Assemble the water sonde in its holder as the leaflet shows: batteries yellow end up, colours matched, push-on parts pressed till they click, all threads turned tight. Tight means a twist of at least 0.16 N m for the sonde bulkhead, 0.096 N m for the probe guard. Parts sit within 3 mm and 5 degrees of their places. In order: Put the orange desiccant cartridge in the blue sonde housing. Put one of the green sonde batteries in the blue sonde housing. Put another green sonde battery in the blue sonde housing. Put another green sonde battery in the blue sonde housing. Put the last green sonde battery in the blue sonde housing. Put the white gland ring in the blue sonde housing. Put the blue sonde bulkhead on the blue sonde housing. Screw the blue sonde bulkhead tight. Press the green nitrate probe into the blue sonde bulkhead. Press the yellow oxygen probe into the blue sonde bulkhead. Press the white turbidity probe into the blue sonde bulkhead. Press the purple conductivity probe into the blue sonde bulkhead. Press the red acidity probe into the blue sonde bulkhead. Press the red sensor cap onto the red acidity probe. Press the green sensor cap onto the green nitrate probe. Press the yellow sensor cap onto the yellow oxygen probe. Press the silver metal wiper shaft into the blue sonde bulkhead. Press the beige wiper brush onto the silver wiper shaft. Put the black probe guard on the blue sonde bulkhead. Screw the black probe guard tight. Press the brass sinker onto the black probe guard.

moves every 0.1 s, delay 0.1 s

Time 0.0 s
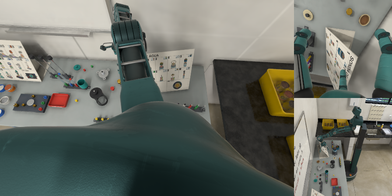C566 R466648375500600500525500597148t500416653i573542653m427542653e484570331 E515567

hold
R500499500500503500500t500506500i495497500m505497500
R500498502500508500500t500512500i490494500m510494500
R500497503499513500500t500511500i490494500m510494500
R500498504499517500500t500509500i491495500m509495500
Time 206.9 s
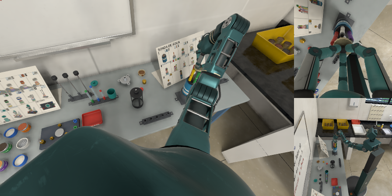C557 R569615377500600500529500404011t500486651i513507652m488507652e546593311 E543557

R500498500500501500500t500508496i488493493m512494494
R500498500500502500500t500499500i499500500m501500500
R500499500500502500500i501500500m499500500
R500498500500502500500t500499500i501501500m499501500
R497492499t500498499i501501499m499501499
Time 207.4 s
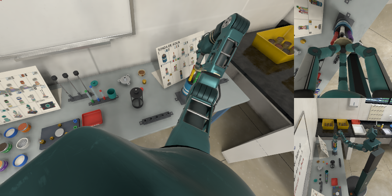C557 R569615377500600500527500404015t500484651i514508652m487508653e546593311 E543557

R492487498i502501499m498501499
R480493495500499500500t500491501i507504500m492505500
R466503492500498500500t500490501i509505500m491505500
R456510490500497500500i507504501m492505501
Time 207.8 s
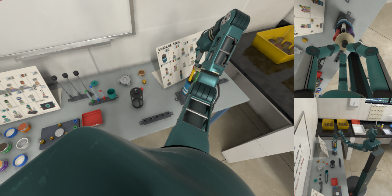C557 R565612376500600500526500404021t500481651i517510652m484509652e544593312 E543557

R452514490499496500500t500496501
R451517490499496500500
R451518491499497501500
R451519491500497501500
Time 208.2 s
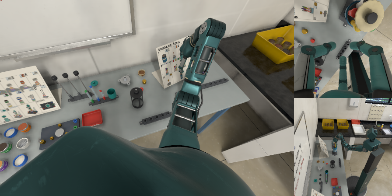C557 R546617372501600501531500405038t500473652i523513652m476514653e534605310 E543557

R452520492500496500500
R452521493499496500500
R452521494499496500500
R453522494500496501500
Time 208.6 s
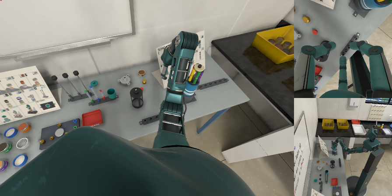C557 R525625368501600500536500407038t500472653i523513652m476514653e521615307 E543557

R454523495500496501500
R453523495500496500500
R453523495500496500500
R453523495500496500500
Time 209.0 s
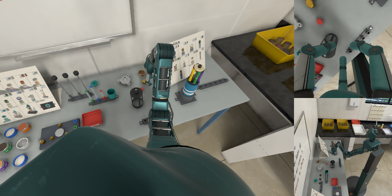C557 R505635366500600500542500409038t500472653i523513652m476514653e510622302 E543557

R454521495500496500500
R461518495500497500500
R470513496500498501500
R484507498
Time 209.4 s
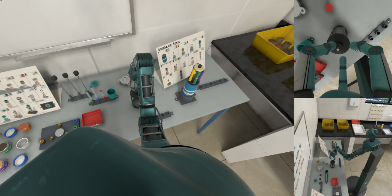C557 R486644364501600500547500412038t500472653i523513652m476514653e500627297 E543557

hold
R500500500
hold
R500502500
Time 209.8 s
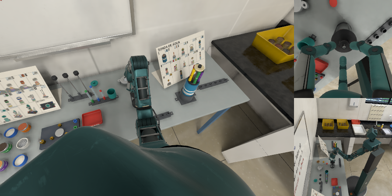C557 R482646364500600500547500412038t500472653i523513652m476514653e498627296 E543557

R501509499
R503517498
R503521499
R501519500
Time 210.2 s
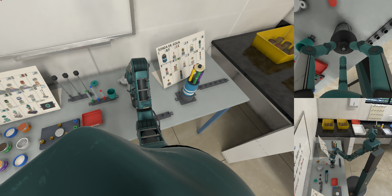C557 R482650363500600500547500412038t500472653i523513652m476514653e499629294 E543557

R500511500
hold
hold
hold
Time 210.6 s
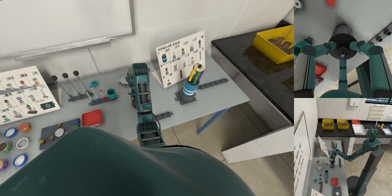C557 R482655363500600500547500412038t500472653i523513652m476514653e499631291 E543557

R500500500500498500500t500506500i496498500m505497500
R500500500500497500500
R500500500500497500500t500506500i496497500m505497500
R500500500500498500500t500506500i495497500m505497500
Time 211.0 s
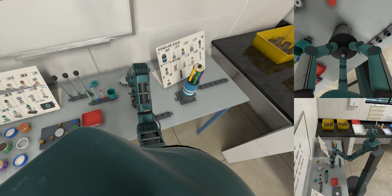C557 R482655363500600500550500413029t500478653i520512653m480512653e499631292 E543557

R501500500500498500500t500506500m505497500
R501500500500497500500t500502499i499499499m502499499
R501500500500497500500t500507496i491495495m510494494
R500498500500498500500t500513493i484491491m517490490
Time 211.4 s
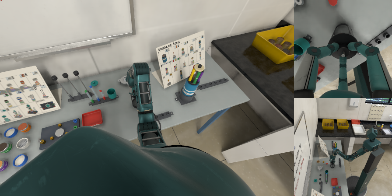C557 R482655363500600500553500415026t500480653i519511653m481511654e500630292 E543557

R501488501t500517491i479488488m522487487
R504475502500499500500m521488488
R513464505t500516492
R522457509500499500500
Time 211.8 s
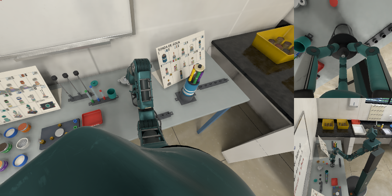C557 R484648364500600500555500416023t500481652i518510652m482510652e500629294 E543557

R530457512500499500500
R533460513500499500500
R535462514500499500500
R536462514500498500500
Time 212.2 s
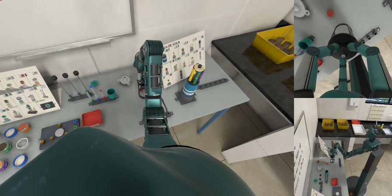C557 R496631369500600500556500417023t500481652i518510652m482510652e505620304 E543557

R536462513
R536462513500499500500
R536462513500499500500
R536463512500498500500
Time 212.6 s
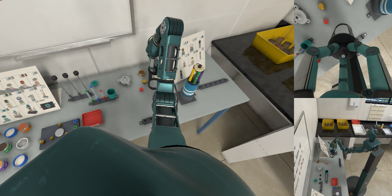C557 R512615375500600500557500418023t500481652i518510652m482510652e515607314 E543557

R536462511
R536462509500498500500
R536461508500498500500
R537461507501498500500
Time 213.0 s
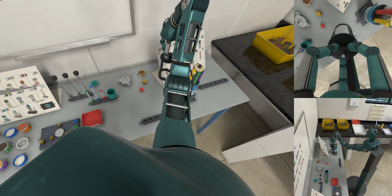C557 R527599379500600500560500420023t500481652i518510652m482510652e525591320 E543557

R538462505501498500500
R539464503500498500500
R541466501500498499500
R544470498501498499500
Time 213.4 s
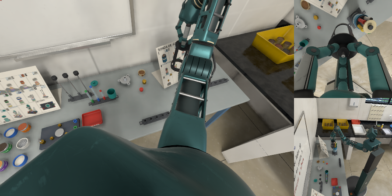C557 R543583381500600500562500422023t500481652i518510652m482510652e536572322 E543557

R547478494501498500500
R548486492
R542496491500499500500
R532502492
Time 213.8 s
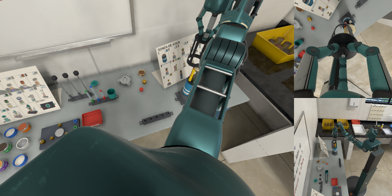C557 R563575379500600500564501423023t500481652i518510652m482510652e547555318 E543557

R517503496
R505501499
hold
hold
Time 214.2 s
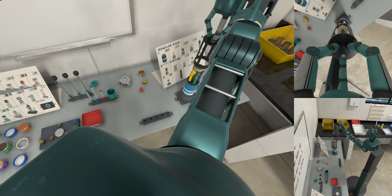C557 R570576377500600500564500424023t500481652i518510652m482510652e551551315 E543557

hold
R499509500
R498518500499499499500
R498519500
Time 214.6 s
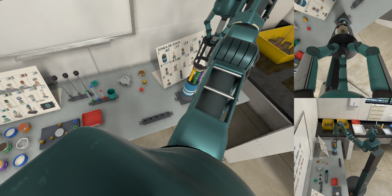C557 R569579377500600500564500424023t500481652i518510652m482510652e551553315 E543557

R499513500
R500511500
R500510499
R500506499
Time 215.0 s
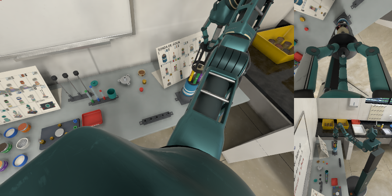C557 R569585377501600499565499424023t500481652i518510652m482510652e551560315 E543557

hold
hold
R500512500
R500524500
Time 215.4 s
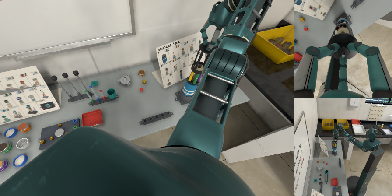C557 R569586377501600499565499424023t500481652i518510652m482510652e551562315 E543557

R500530500
R500529500
R500529500
R500528499
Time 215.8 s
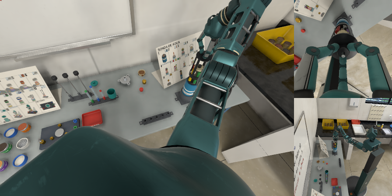C557 R569599377501600499565499424023t500481652i518510652m482510652e551572315 E543557

R500521499
R500514499
R500509500
R500508500
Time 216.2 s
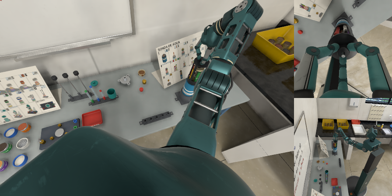C557 R569607377501600499565499424023t500481652i518510652m482510652e550579314 E543557

R500504500
hold
hold
R500501500500508501500
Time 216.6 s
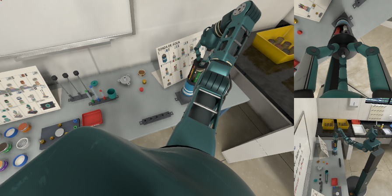C557 R569608377501600500565499424023t500481652i518510652m482510652e550581314 E543557

R500501500500518500500
R500501500500532500500
R500501500500543500500
R500501500500549500500
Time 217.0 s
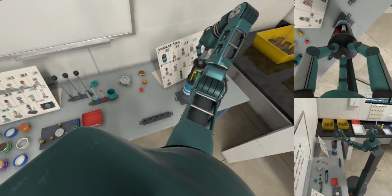C557 R569608377500600499536500407023t500481652i518510652m482510652e548585313 E543557

R499501500500546499500
R499501500500529499500
R499501500500511499500
hold
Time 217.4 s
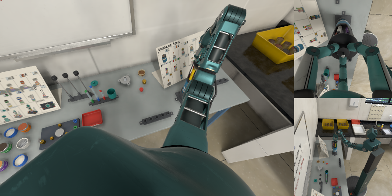C557 R569608377500600500484500401023t500481652i518510652m482510652e543592313 E543557

hold
Rt500497499i499499498m501499498
Rt500495498i504502499m496502499
Rt500495498
Rt500494498i504502499m496502499
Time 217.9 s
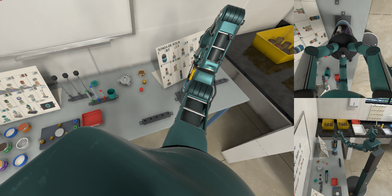C557 R569609377501600500484500401027t500478651i519511651m481511651e543592314 E543557

Rt500490501i505503500m495503500
Rt500492502i507504501m493504501
Ri507504501m493504501
Rm492504502
